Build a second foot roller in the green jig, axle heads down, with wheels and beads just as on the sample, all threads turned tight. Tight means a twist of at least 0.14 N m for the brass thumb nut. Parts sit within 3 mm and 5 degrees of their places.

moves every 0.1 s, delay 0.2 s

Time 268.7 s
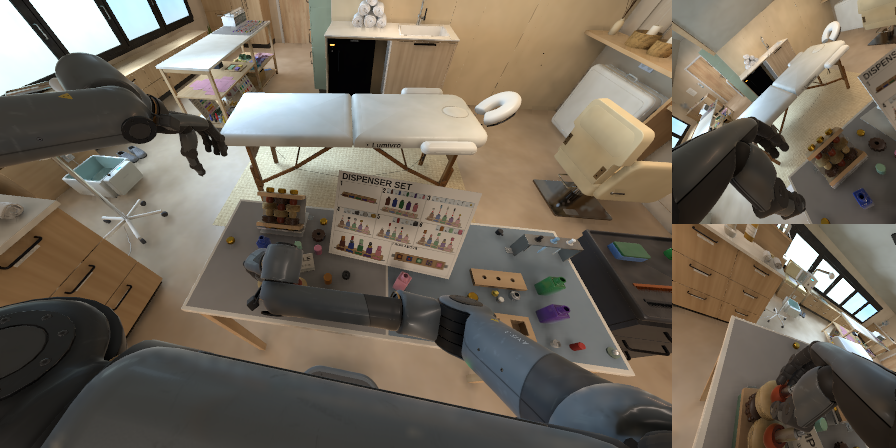C552 R451648317500600500422500562022t517528623i525566624m506567624r486561621e556607275 L425583366500600500474500404063t517493624i527414625m506413625r484414621e379523261

Rt500503500i500498500m500499500
Rt500499500i500499500m500499500
Ri500501500m500501500r500501500
Rt500498500i500502500m500502500r500502500
Rt500498500i500503500m500503500r500503500
Rt500497500i500503500m500503500r500504500
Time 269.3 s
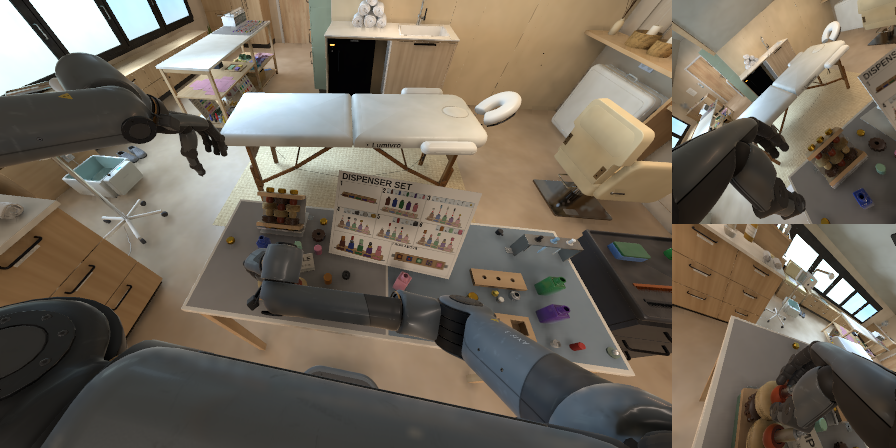C552 R451648317500600500422500562025t517526623i525567624m506568624r486562621e556607275 L425583366500600500474500404063t517493624i527414625m506413625r484414621e379523261

Rt500496500i500503500m500504500r499506500
Rt500496500i500503500r499510500
Rr499508500
Ri500502500
R500496499
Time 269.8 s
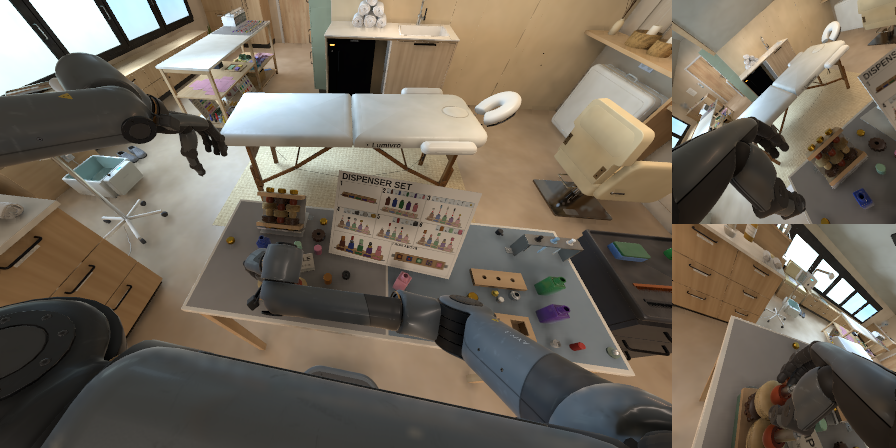C552 R451648317500600500422500562034t517522623i526572624m506573624r485572621e556607275 L425583366500600500474500404063t517493624i527414625m506413625r484414621e379523261

R500490500
R500479500
R500465500
R504460506500501500500t500494500i501506500m500506500r500505500
R511462518501502499500t500488500i501511500m500512500r499511500
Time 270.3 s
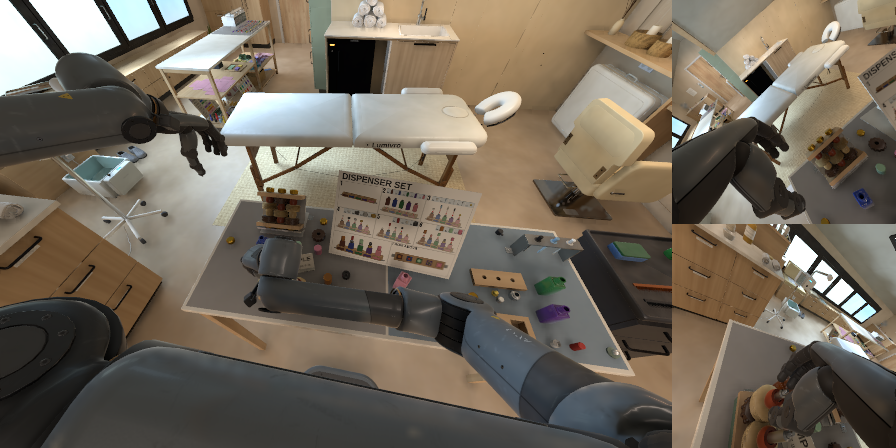C552 R451639317500600500422500563035t517521623i526573624m506573624r485574621e556606277 L425583366500600500474500404063t517493624i527414625m506413625r484414621e379523261

R517466529502504498500t500487500i501512500m500512500r499512500
R521469536502505497500e508481519
R523472538502505497500e514473525
R524474539503506498500e518466526
R524477540503506498500e517467522
